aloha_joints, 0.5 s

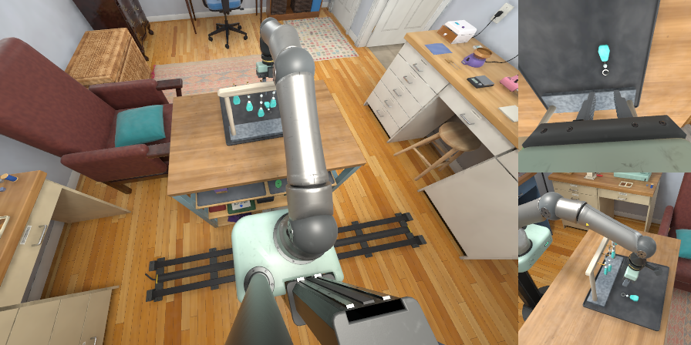R joints 2 57 -2 51 1 85 -5, 684 -32 135, -22 0 -98, 3 -100 -1, 33. Torso joints 577. Camera -5 139 688, 44 -8 -89, -17 -98 0
[0.030, 0.988, -0.037, 0.888, 0.018, 1.485, -0.088, 0.30, 0.577]

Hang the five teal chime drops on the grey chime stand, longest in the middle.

[0.030, 1.067, -0.039, 0.975, 0.013, 1.320, -0.087, 0.30, 0.577]
